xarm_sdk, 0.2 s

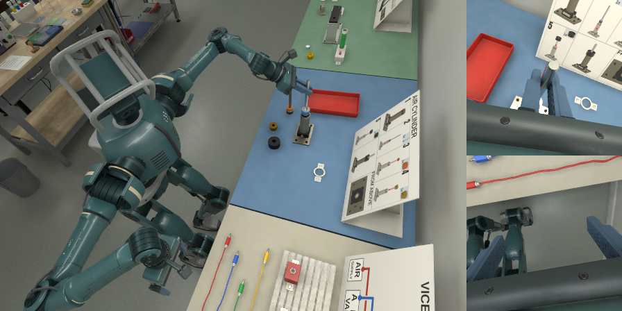R 303 -372 1045, 0 0 -100, 0 -100 0, 110. L 567 332 1112, 81 11 -57, 13 -99 1, 11. Base. Camera 630 -493 1844, -28 53 -80, 95 29 -14
right.set_servo_cartesian([303.4, -372.2, 1045.2, 180.0, 0.0, 0.0])
right.set_gripper_position(850)
left.set_servo_cartesian([567.3, 332.3, 1112.1, 179.4, -55.0, 8.1])
left.set_gripper_position(86)
base.move(0.0, 0.0, 0.0)

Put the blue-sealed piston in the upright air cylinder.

right.set_servo_cartesian([303.4, -372.5, 1045.1, 180.0, 0.0, 0.0])
left.set_servo_cartesian([567.3, 332.3, 1106.1, 179.5, -55.1, 8.1])
left.set_gripper_position(0)
base.move(0.0, 0.1, 0.0)
